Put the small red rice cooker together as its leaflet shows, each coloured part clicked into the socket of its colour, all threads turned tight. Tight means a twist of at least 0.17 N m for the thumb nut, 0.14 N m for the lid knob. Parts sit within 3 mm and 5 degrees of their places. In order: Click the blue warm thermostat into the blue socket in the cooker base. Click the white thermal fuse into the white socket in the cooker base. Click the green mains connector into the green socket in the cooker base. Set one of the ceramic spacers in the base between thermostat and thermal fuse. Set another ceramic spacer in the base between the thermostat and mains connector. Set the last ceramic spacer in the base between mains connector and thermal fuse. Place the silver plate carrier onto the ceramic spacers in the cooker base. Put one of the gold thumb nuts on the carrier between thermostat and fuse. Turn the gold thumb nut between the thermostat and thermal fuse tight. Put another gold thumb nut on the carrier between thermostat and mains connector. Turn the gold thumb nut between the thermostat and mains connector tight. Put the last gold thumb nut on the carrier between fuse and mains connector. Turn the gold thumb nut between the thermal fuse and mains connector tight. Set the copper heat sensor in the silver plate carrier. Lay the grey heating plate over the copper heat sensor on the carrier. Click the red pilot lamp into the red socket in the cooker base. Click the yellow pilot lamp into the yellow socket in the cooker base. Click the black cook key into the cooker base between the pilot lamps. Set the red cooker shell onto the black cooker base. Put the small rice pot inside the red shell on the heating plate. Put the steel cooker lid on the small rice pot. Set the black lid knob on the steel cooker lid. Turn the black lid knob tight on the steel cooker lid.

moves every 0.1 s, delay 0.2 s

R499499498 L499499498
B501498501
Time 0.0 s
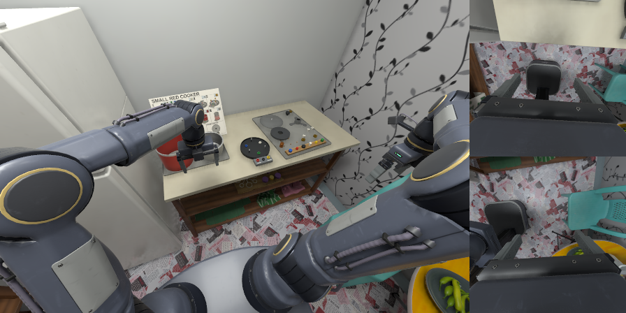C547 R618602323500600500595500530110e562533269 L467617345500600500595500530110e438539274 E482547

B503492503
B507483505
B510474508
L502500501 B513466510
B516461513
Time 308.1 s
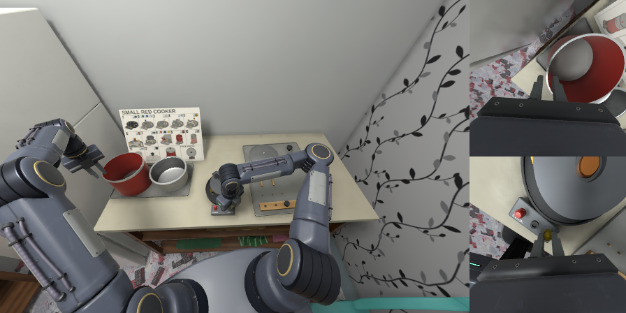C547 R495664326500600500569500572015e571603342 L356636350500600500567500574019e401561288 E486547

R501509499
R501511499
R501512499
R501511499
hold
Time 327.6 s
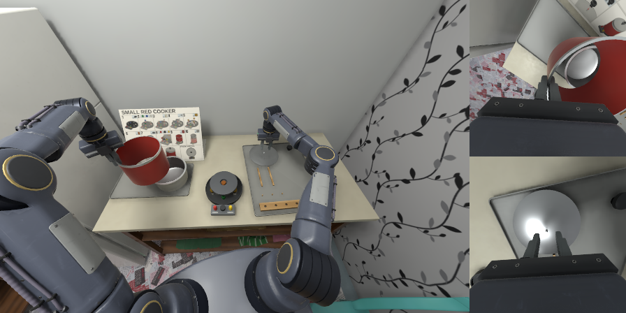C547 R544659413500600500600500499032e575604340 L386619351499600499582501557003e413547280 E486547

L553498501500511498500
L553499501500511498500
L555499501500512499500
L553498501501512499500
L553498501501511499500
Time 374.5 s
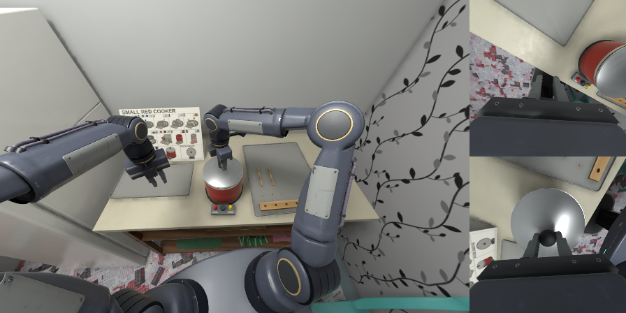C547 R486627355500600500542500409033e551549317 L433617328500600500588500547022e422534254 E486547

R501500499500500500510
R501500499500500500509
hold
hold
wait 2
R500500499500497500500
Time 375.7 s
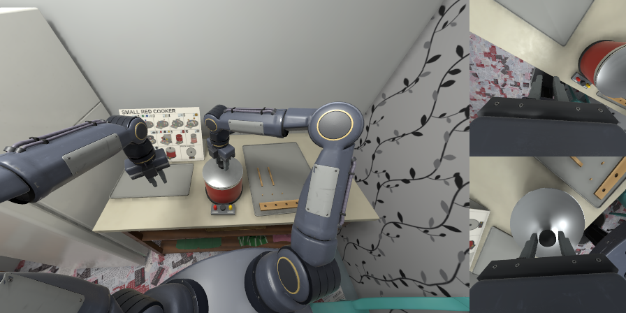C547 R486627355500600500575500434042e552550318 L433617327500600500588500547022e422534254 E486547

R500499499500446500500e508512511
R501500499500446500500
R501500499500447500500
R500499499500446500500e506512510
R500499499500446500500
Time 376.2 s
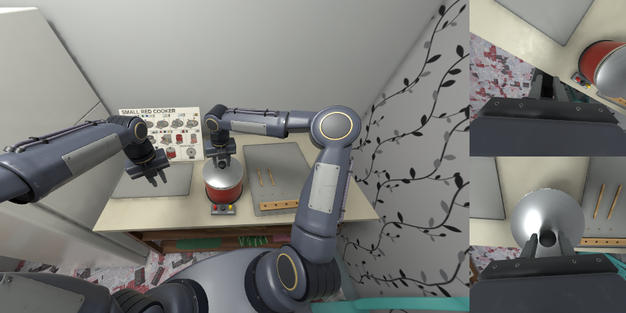C547 R486627355500600500598500520042e556556323 L433617327500600500588500547022e422534254 E486547

R501500499500446500500
R500500499500446500500e505515511
R500499499500446500500
R500499499500445500500
R500499499500446500500e503514510
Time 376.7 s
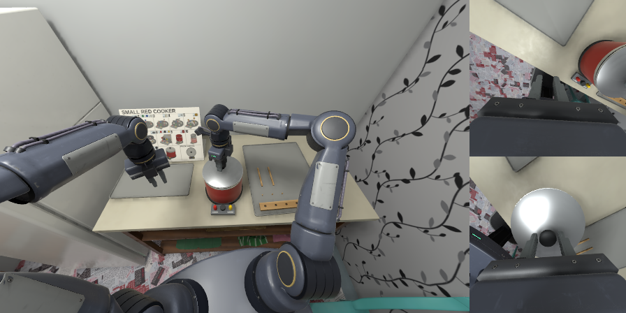C547 R486627355500600500524500597042e559562328 L433617327500600500588500547022e422534254 E486547

R500499499500447500500
R500500499500446500500e503516509
R501500499501446500500
R501500499501445500500e502516509
R500499498500446500500
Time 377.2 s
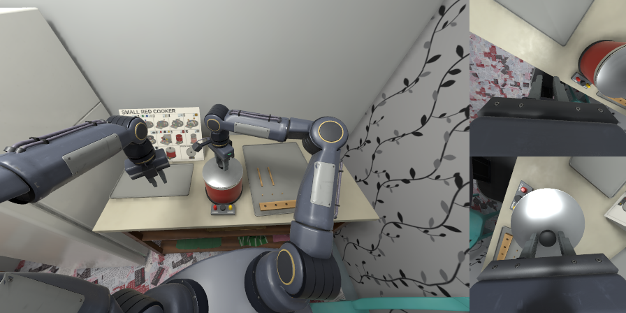C547 R486627355500600500430500571042e561570333 L433617327500600500588500547022e422534254 E486547

R500499499500447500500
R500499500500447500500e500515508
R500499499500446500500
R500500499500445500500e499516507
R500500499500446500500
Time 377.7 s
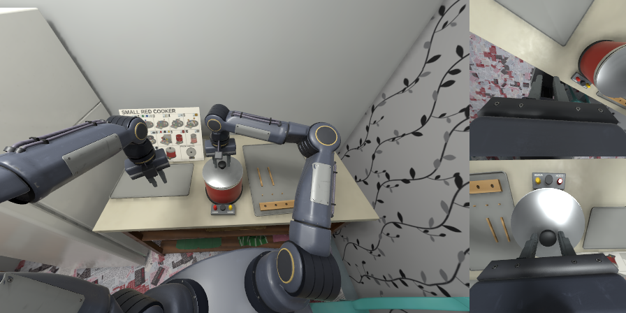C547 R486627355500600500403500478042e562578338 L433617327500600500588500547022e422534254 E486547

R500499499500448500500e498513506
R500499499500465500500
hold
R501499499
hold
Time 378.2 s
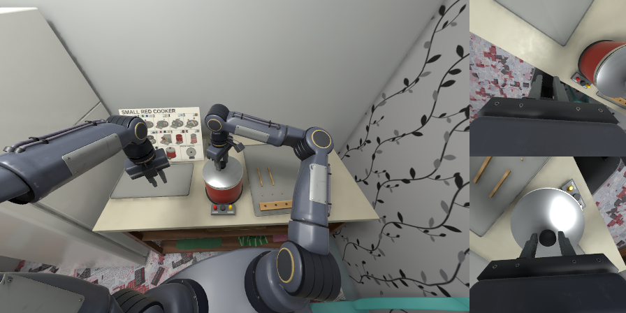C547 R486627355500600500449500414042e561584341 L433617327500600500588500547022e422534254 E486547

hold
hold
R500499499500500500487
hold
hold
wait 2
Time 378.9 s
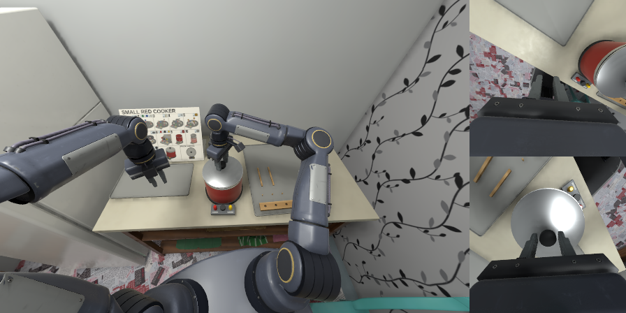C547 R486627355500600500449500414038e561584340 L433617327500600500588500547022e422534254 E486547

hold
R500500499501510500494
R500501499501531500500e501495498
R500501499500547500500
R500501499500552500500e501489495
R500501499500553500500
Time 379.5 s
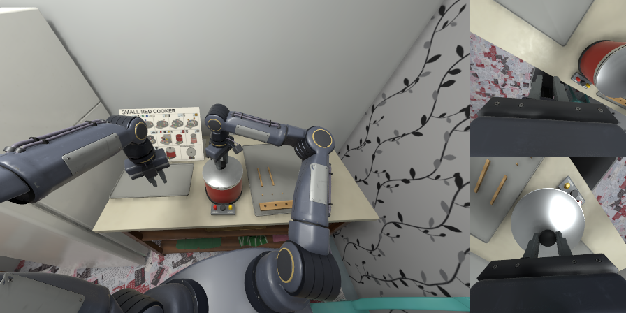C547 R486627355500600500432500426033e561583340 L433617327500600500588500547022e422534254 E486547

R500501499500555500500e500488494
R500501499500547500500
R500501499500532500500
R500501499500521500500
R500501499500518500500
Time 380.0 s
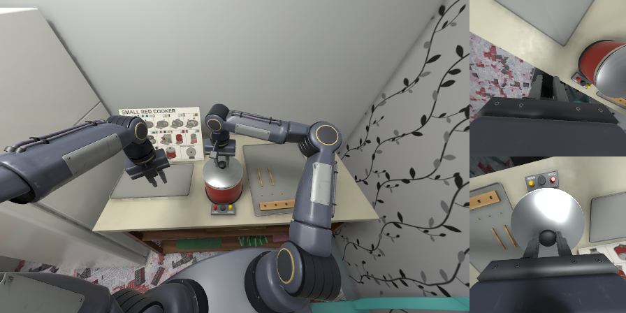C547 R486627355500600500401500514033e562576337 L433617327500600500588500547022e422534254 E486547

R500501499500518500500e499498499
R500501499500518500500
R500501499500524500500
R500501499500538500500e498492496
R500501499500549500500
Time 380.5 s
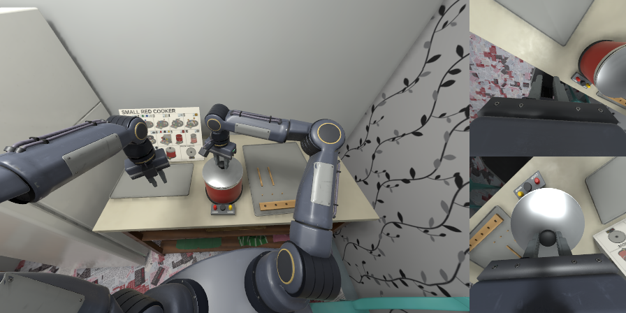C547 R486627355500600500413500549033e561573335 L433617327500600500588500547022e422534254 E486547

R500501499500553500500
R500501499500546500500e497490494
R500501499500533500500
R500501499500522500500
R500501499500518500500
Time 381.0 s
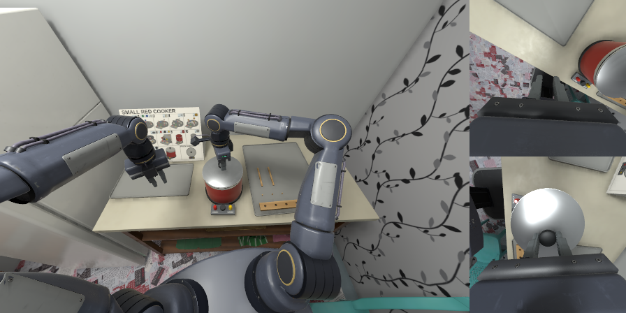C547 R486627355500600500470500595033e560567331 L433617327500600500588500547022e422534254 E486547

R500501499500518500500
R500501499500518500500
R500501499500524500500e498497498
R500501499500538500500
R500501499500541500500
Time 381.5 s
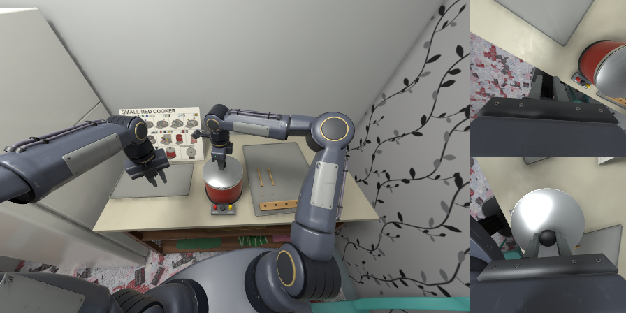C547 R486627355500600500515500599033e560563329 L433617327500600500588500547022e422534254 E486547

R500501498500532500500
R500501498500522500500
R500501499500518500500e499499500
R501501499499518500500
R501501499500518500500
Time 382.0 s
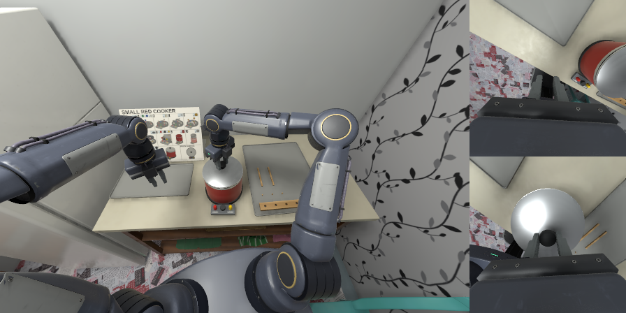C547 R486627355500600500565500576033e558559326 L433617327500600500588500547022e422534254 E486547

R500501499500524500500
R500501499500538500500
R500501499500549500500e495492493
R500501499500552500500
R500501499500554500500
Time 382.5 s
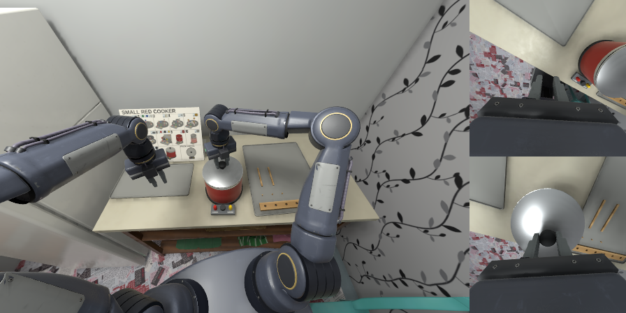C547 R486627355500600500591500542033e556556324 L433617327500600500588500547022e422534254 E486547

R500501499500554500500
R500501499500554500500e495493493
R500501499500553500500
R500501499500543501500
R500501499500522500500
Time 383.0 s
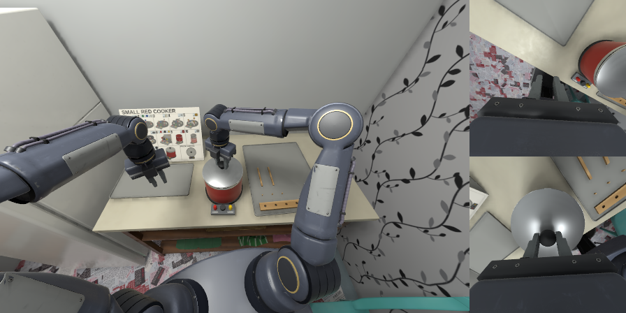C547 R486627355500600500579500439033e553551319 L433617328500600500588500547022e422534254 E486547

R500501499500506500500
hold
hold
R500499499500500500500
hold
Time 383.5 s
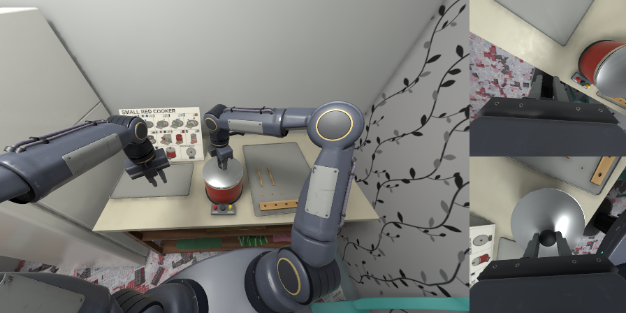C547 R486627355500600500549500413033e551549317 L433617328500600500588500547022e422534254 E486547

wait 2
R500499499500499500510
R500499499500500500509
R500499499500500500500
hold
R501500499500493500500
R501501499500473500500
R501501499500455500500
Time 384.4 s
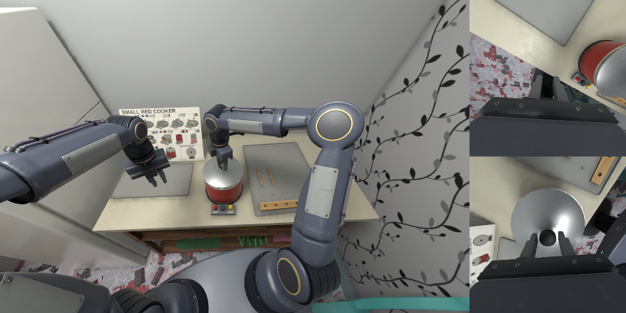C547 R486627355500600500549500413042e551549317 L433617327500600500588500547022e422534254 E486547

R500501499500447500500e508510510
R500500499500447500500
R501500499500447500500
R501499499500446500500e507511510
R500499498500446500500
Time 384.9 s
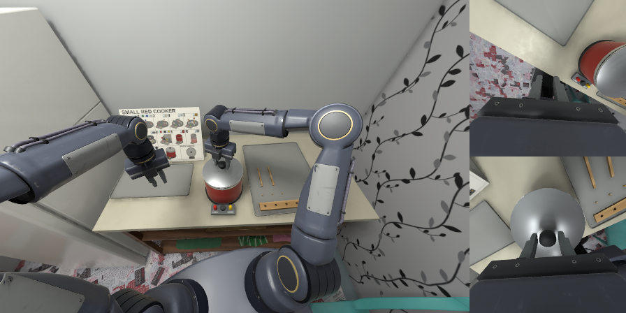C547 R486628355500600500593500462042e554553321 L433617327500600500588500547022e422534254 E486547

R500499499500447500500
R500500499500447500500e506513510
R500499499500447500500
R501499499500447500500e505514510
R500499499500447500500
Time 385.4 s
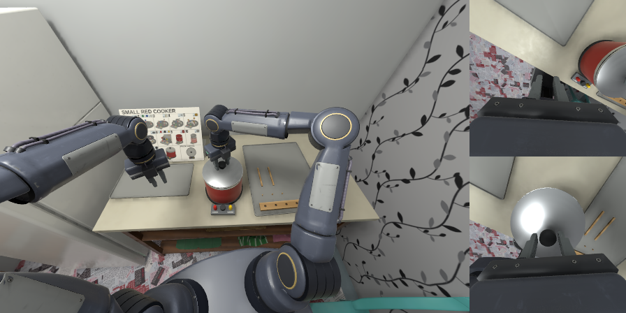C547 R486628355500600500574500567042e558559326 L433617327500600500588500547022e422534254 E486547

R500500499500447500500
R500499499500446500500e504515511
R501500499500447500500
R501500499500447500500
R500499499501447500500e502515509
